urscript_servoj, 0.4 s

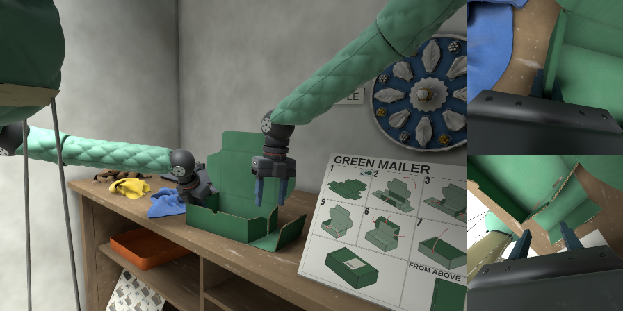R joints 78 71 -117 115 71 -55 16, 557 -424 122, -1 7 -100, 55 -83 -7, 58. L joints 45 13 -84 87 22 -66 57, 702 -184 22, 44 -20 -88, -41 -91 0, 9. Torso joints 936. Base. Camera -293 -523 379, 96 23 -15, 23 -97 1
servoj([1.3694, 1.2372, -2.0460, 2.0107, 1.2448, -0.9615, 0.2863]) # right
rq_move(121) # right
servoj([0.7839, 0.2257, -1.4675, 1.5235, 0.3833, -1.1486, 0.9943]) # left
rq_move(233) # left
set_torso([0.936])
set_base([0.000, 0.000, 0.0000])

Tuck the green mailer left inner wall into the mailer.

servoj([1.3714, 1.2289, -2.0482, 2.0246, 1.2461, -0.9447, 0.4722]) # right
rq_move(140) # right
servoj([0.7956, 0.2626, -1.4790, 1.5390, 0.3841, -1.1105, 0.9847]) # left
rq_move(237) # left
set_torso([0.935])
set_base([0.000, 0.000, -0.0003])
